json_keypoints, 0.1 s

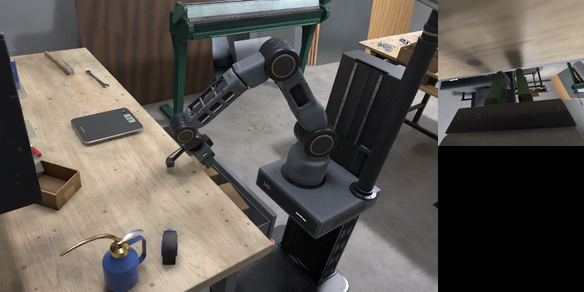R 354 -177 9, -55 1 -83, -1 -100 -1, 21. Camera 945 608 763, -51 -64 -57, -82 57 10
{"arm": {"points": [419.8, -178.5, 109.4, 353.8, -156.6, 9.4, 353.4, -197.7, 9.1]}}

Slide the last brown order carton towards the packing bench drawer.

{"arm": {"points": [432.5, -176.9, 133.9, 368.2, -157.9, 32.3, 368.9, -199.0, 32.5]}}
